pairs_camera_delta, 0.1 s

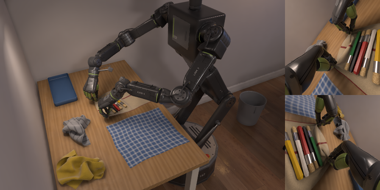R -283 26 1414, 3 79 61, -25 60 -76, 0, tips 16 39 122, 21 50 125, 3 44 124, -13 47 122, -27 49 109. L -194 99 1303, 3 79 61, 100 1 -6, 0, tips 11 -42 125, 22 -47 125, 1 -50 126, -12 -47 122, -28 -49 109. Base. Camera 1672, -4 -80 -60

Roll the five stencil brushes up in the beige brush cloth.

R: position x=+0 y=+0 z=+0 thumb thumb_x=+2 thumb_y=+26 thumb_z=-13 index index_x=-2 index_y=-19 index_z=-9 middle middle_x=+2 middle_y=-7 middle_z=-4 ring ring_x=+0 ring_y=+0 ring_z=+0 little little_x=+0 little_y=+0 little_z=+0 | L: position x=+0 y=+0 z=+0 grip=+1 thumb thumb_x=+8 thumb_y=-35 thumb_z=-18 index index_x=-4 index_y=+17 index_z=-8 middle middle_x=+3 middle_y=+11 middle_z=-6 ring ring_x=+0 ring_y=+0 ring_z=+0 little little_x=+0 little_y=-1 little_z=+0 | base forward=+0 left=+0 turn_left=+0.0
